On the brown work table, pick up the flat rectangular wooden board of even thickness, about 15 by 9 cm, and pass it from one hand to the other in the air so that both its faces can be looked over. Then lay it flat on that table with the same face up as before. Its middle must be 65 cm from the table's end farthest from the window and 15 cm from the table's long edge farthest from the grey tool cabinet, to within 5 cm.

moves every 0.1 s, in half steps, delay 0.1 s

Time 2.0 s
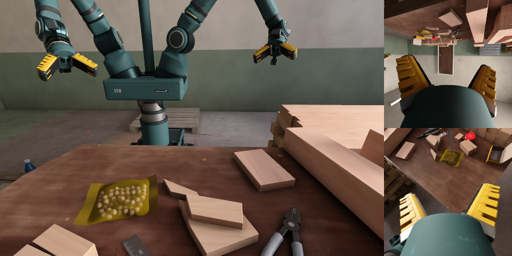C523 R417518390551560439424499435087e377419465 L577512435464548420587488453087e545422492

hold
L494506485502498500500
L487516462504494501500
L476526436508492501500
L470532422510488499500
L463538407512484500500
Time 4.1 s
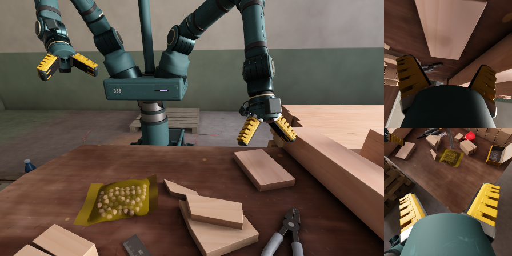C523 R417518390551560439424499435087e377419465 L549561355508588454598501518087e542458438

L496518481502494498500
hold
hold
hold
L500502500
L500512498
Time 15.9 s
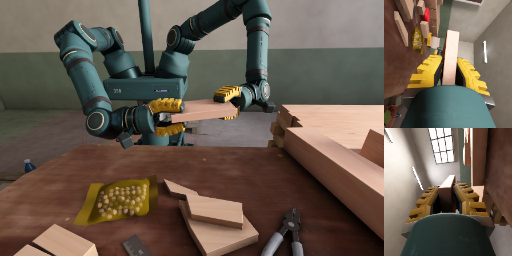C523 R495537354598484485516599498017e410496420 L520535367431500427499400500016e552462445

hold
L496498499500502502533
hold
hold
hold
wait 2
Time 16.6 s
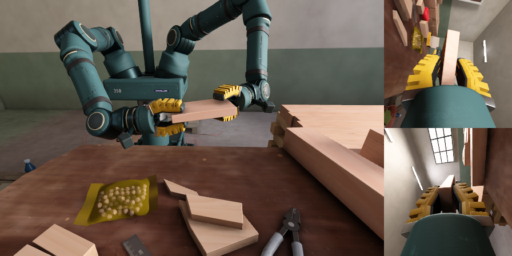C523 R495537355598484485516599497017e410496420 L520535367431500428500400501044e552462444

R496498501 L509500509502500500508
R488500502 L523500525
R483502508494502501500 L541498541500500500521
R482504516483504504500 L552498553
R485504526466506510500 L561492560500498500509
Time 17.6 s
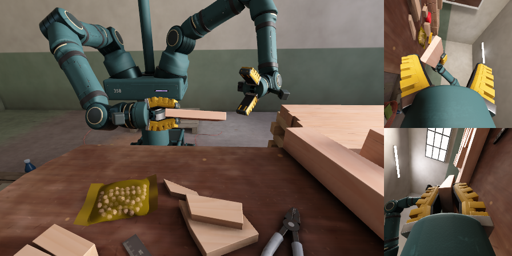C523 R491539366598493483496584445017e401483420 L542531389434501425500400500083e560453461

R499514552416504528500 L568472567498492500500
R500516548418502528500 L568472565498492502500
R500518546418500528500 L563474560500494502504
R500520546418498530500e503474504 L556478551500494500500
R498522544416496530500e509474505 L541484539500496500500
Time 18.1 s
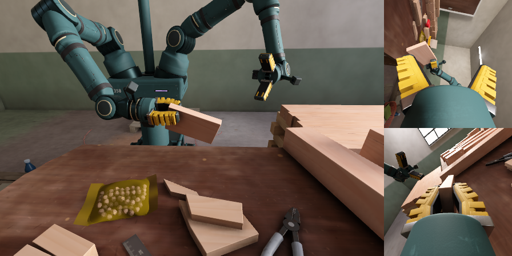C523 R491543378598504481481530407016e398478421 L558524405439500420500400500087e561448470

R501524542416494530500 L529488528500496500500
R501526538415492532500 L518494516
R501526536417490532500 L507496507
R499530536417486532500
R498532534419486532500
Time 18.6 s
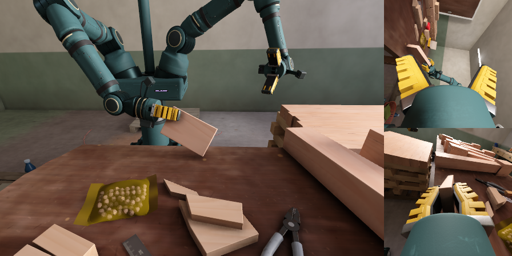C523 R491550390596518478490447416016e402471422 L565521412442500419500400500087e562446474

R500532530419484532500e543482507
R500534530419482532500
R501532524428480531500
R499530522434482528500
R500522516449486522500
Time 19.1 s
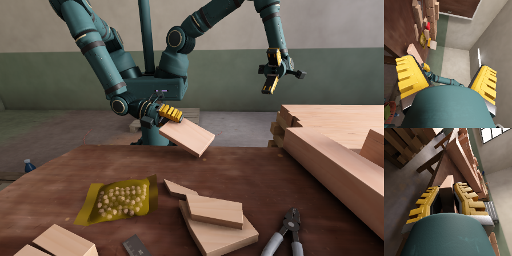C523 R491559397593529477521407468017e413468424 L565521411442500419500400500087e562446474

R500518512464490516500
R501510504481494510500
hold
R498500500498500500500
hold
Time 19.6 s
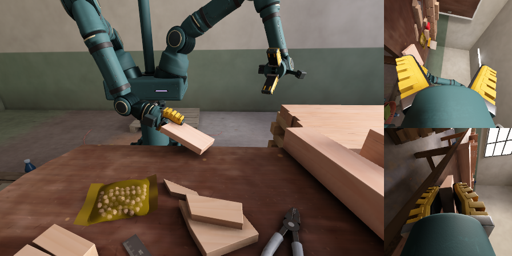C523 R491562399591533476532406491017e417468425 L565521411442500419500400500087e562446474

hold
R500512500
R500528500
R500540498
R500542498500500500510
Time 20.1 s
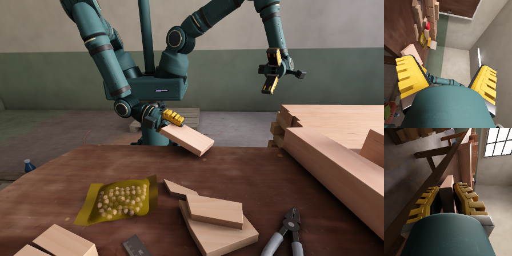C523 R490566399591533475531405491017e418472424 L565521411442500419500400500087e562446474

R500536500500500500504
R498534502500500502513
R500530500
R500528500501500504509
R500522500
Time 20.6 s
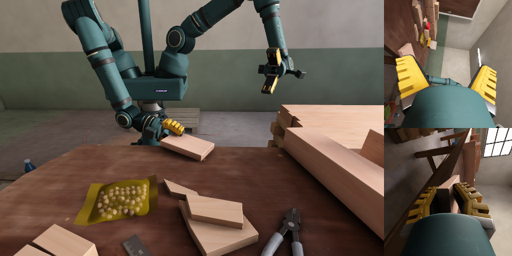C523 R490573399592530475529405492021e418480422 L565521411442500419500400500087e562446474

R502514498501500504521
hold
hold
hold
hold
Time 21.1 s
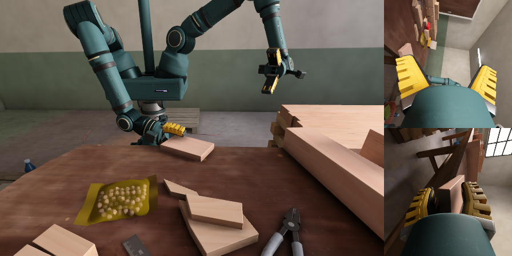C523 R491576399591533476531405491049e419481422 L565521411442500419500400500087e562446474

hold
R487498506
R472494511500502500500
R460488511500506502500
R461482509501510504500
R465476504503516508500
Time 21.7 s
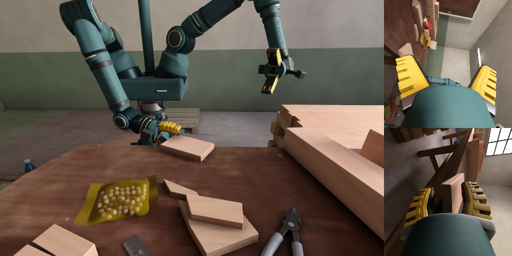C523 R486575400591533474532406491049e416478422 L565521411442500419500400500087e562446474

R474472497505522511500
R485470490506528513500
R496472487506526513500
R503478488503520510500
R505486491501514506500
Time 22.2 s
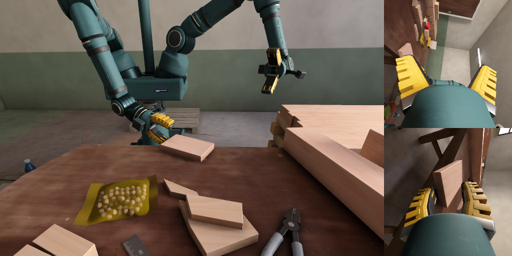C523 R480567399580543458538410479049e417465426 L565521411442500419500400500087e562446474

R503494494502508502500
R500498498
hold
hold
R507500495
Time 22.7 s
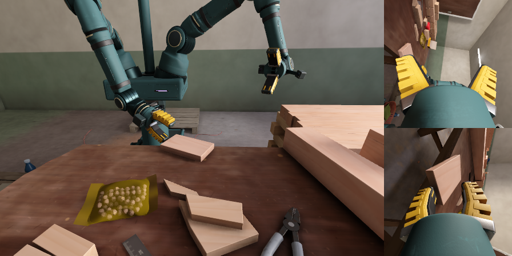C523 R481566398577545454539411477049e418464426 L565521411442500419500400500087e562446474

R513498492
R522498487
R526500485
R531500480
R537500476
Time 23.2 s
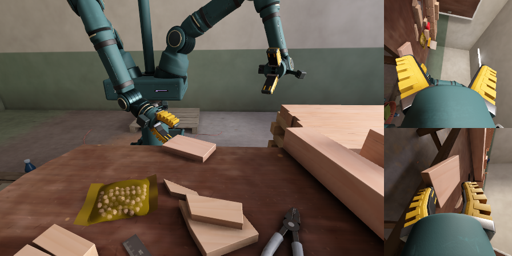C523 R486566395577545455539411477049e421465427 L565521411442500419500400500087e562446474

R542498471
R548500470
R551500466
R553500464
R553500464
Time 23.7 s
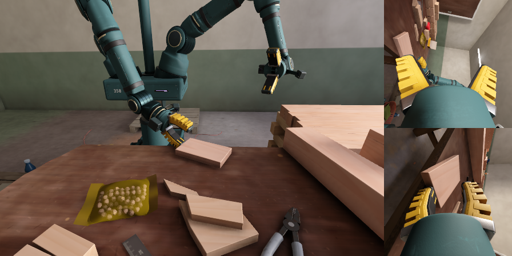C523 R497566387577545455539411477049e426467427 L565521411442500419500400500087e562446474

R553498466
R553500466
R553498464e522526501
R555500465e524532501
R553500464e520534501
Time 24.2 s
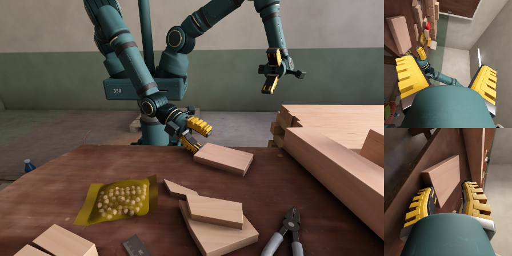C523 R512566377577545455539411477049e434475428 L565521411442500419500400500087e562446474

R553500464e524536503
R553498464e524538503
R553500466e522540505
R553500464e522550503
R551500466e518554502
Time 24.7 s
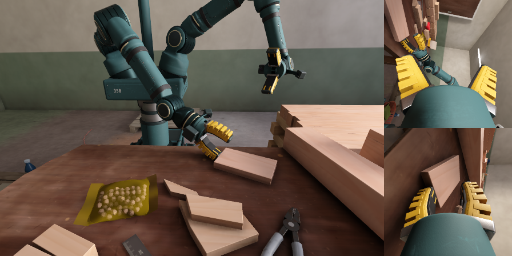C523 R525566369577545455539411477049e439483428 L565521411442500419500400500087e562446474

R546500470e510554503
R537500474e510550501
R529500479e506546503 Le500500500
R520500486e504534502
R511500491e498522502
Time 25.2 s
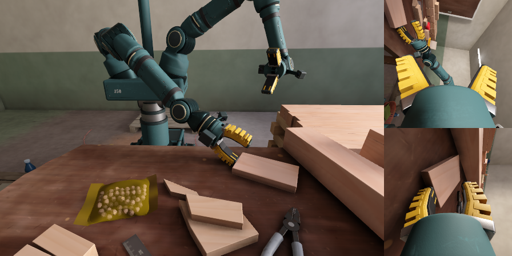C523 R535566362577545455539411476049e442498429 L565521411442500419500400500087e562446474

Re500512500
hold
hold
hold
R491490507
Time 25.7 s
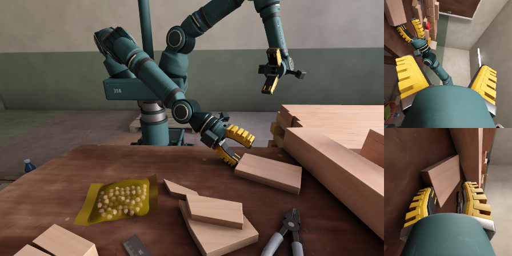C523 R536566362577545455539411477049e442500429 L565521411442500419500400500087e562446474

R478478515
R461464521
R448460528500500502510
R437452532
R431446536500500500519e461396505
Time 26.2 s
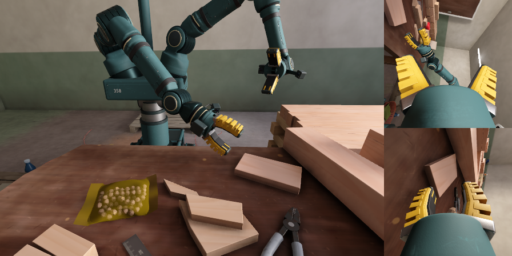C523 R527559367577545454539411477049e440484429 L565521411442500419500400500087e562446474

R429444537e453406506
R425444539500500500524e446410509
R423448539
R423448539502500500509
R433456534
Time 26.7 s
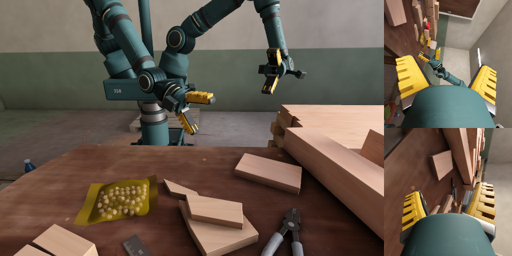C523 R506543378576545454539411477087e426455432 L565521411442500419500400500087e562446474

R444464527
R461476519
R474484513
R489492507
R496496501
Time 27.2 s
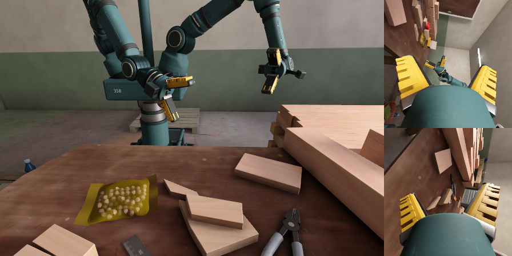C523 R496537382576545454539411476087e420447435 L565521411442500419500400500087e562446474

hold
hold
hold
hold
hold
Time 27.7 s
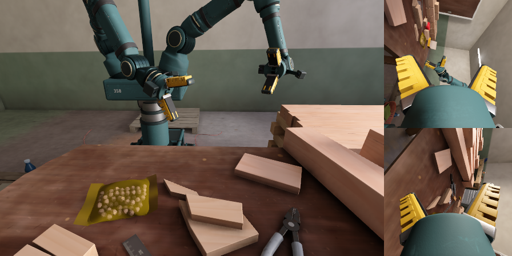C523 R496537382576545454539411476087e419447435 L565521411442500419500400500087e562446474

hold
hold
hold
hold
hold
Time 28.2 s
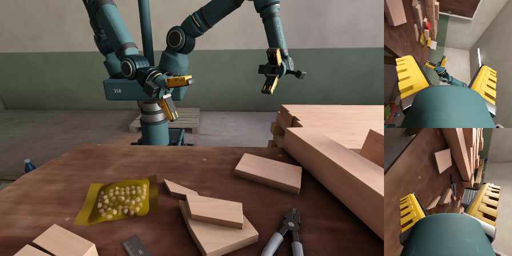C523 R496537382576545454539411476087e419447435 L565521411442500419500400500087e562446474

done
